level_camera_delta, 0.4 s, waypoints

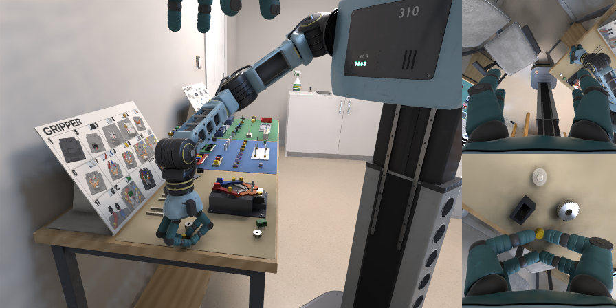R -101 405 512, 8 99 -11, 80 0 59, 9, tips 19 -12 109, 19 14 109, -19 7 110, -19 -7 110. L -17 -46 293, 0 100 0, -50 0 87, 112, tips 19 66 131, 19 -66 131, -19 -66 131, -19 66 131. Base. Camera 401, 0 33 94, 100 0 0

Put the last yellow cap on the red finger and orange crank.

R500496500500500500491t500503499i500496498m500498498r500502498 L500500500500500500500 B500500500
